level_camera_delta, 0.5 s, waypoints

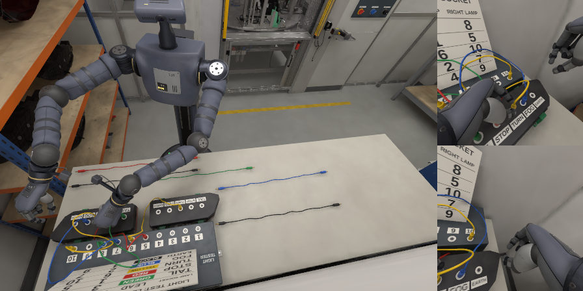R -553 719 215, 0 98 -21, -43 -19 -88, 6, tips 15 32 124, 16 63 125, 7 43 74, -10 40 66, -21 39 59. L -423 796 235, -62 77 16, 17 -6 98, 0, tips 12 -36 125, 20 -57 127, 6 -45 63, -10 -43 56, -22 -42 51. Base. Camera 908, 5 79 61, 100 -6 0

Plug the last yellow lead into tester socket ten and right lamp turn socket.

R500500500500500500501t500500500i500500501m500500500r500500500l500500500 L500503502499500500500t503488496i498511496m500501501r501500500l500501500 B500500500
